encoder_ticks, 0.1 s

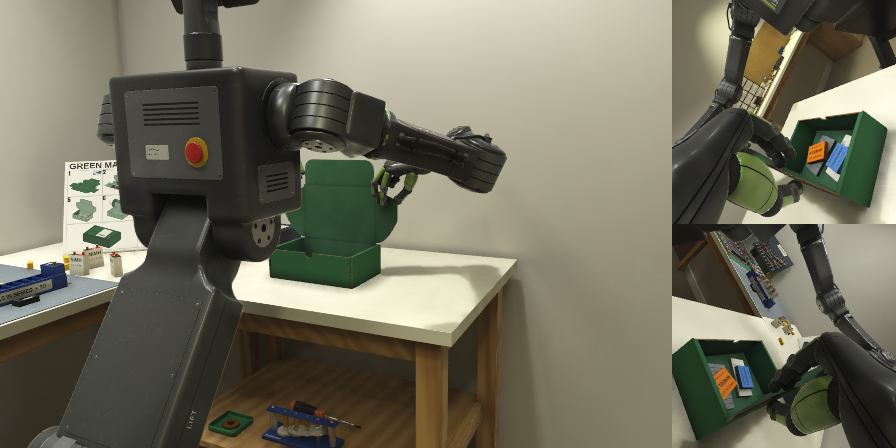R joints 67 37 -60 68 130 -92 -100, 485 -134 980, -3 47 -88, -56 73 40, 10, tips 15 31 124, 23 52 125, 7 62 125, -10 40 66, -22 39 59. L joints 72 32 -63 58 128 -102 -109, 497 139 985, -5 -45 -89, 69 63 -36, 21, tips 15 -26 124, 24 -63 125, 7 -62 125, -10 -40 66, -22 -39 59. Torso joints 426. Base. Camera -774 -676 1184, 87 47 -18, 47 -88 -3
2808,2474,1363,2826,3524,999,914,10,15,31,124,23,52,125,7,62,125,-10,40,66,-22,39,59,2863,2409,1335,2706,3506,885,809,21,15,-26,124,24,-63,125,7,-62,125,-10,-40,66,-22,-39,59,426,0,0,2048

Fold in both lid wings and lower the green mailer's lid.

2797,2487,1368,2850,3529,1019,930,0,16,42,122,23,49,124,6,57,123,-10,40,63,-21,40,57,2856,2414,1337,2718,3510,898,825,15,15,-30,124,24,-59,125,7,-62,126,-10,-40,66,-21,-38,59,426,0,0,2048
